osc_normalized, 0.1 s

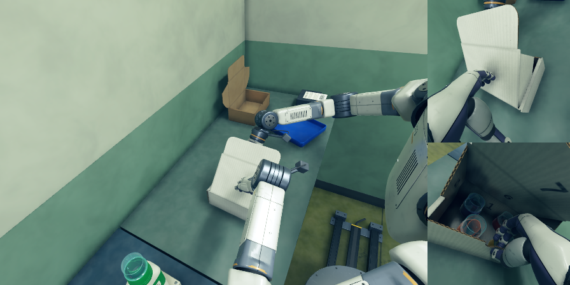R 536 -85 852, 3 13 -99, 24 96 13, 7, tips 15 37 125, 23 66 123, 7 51 124, -10 43 56, -22 42 51. L 433 70 924, -12 7 -99, -77 62 13, 96, tips 15 25 116, 21 -118 117, 4 -120 117, -12 -120 113, -28 -116 93. Base. Camera 283 508 1564, 43 -64 -64, -87 -49 -9

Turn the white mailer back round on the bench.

[-0.018, -0.002, -0.003, 0.002, 0.005, -0.065, 0.99, 0.000, 0.000, 0.000, 0.000, 0.000, 0.000, 0.000, 0.000, 0.000, 0.000, 0.000, 0.000, 0.000, 0.000, 0.000, 0.017, 0.010, 0.003, -0.002, -0.002, -0.034, -1.00, 0.000, 0.000, 0.000, 0.000, 0.000, 0.000, 0.000, 0.000, 0.000, 0.000, 0.000, 0.000, 0.000, 0.000, 0.000, 0.000, 0.000, 0.000]
